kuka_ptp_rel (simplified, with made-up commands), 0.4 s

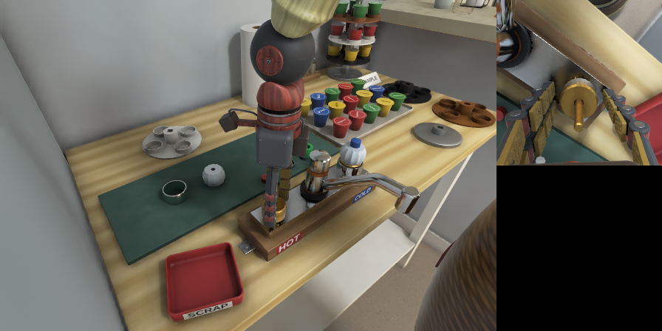R joints -25 14 39 104 0 22 166, 446 194 83, 0 0 -100, -62 78 0, 62. Torso joints 414. Camera 174 451 471, 63 -46 -62, -60 -80 -2

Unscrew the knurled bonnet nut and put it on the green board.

PTP_REL {A1 -0.02, A2 0.13, A3 0.02, A4 -0.10, A5 -0.01, A6 -0.02, A7 0.02}
GRIP(35.6)
